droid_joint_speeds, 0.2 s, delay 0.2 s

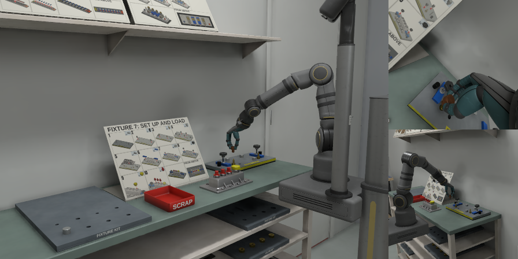R joints 46 12 70 119 -52 31 61, 479 121 123, 0 0 -100, 100 -3 0, 15, tips 13 25 104, 19 52 105, 3 52 105. Torso joints 536. Base. Camera -634 1307 463, 75 -64 -16, -65 -76 -1

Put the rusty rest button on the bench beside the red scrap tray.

[-0.71, 0.32, -0.02, -0.18, -0.42, 0.37, 0.47, 1.00, 0.000, 0.000, 0.000, 0.000, 0.000, 0.000, 0.000, 0.000, 0.000, 0.002, 0.000, 0.000, 0.00]
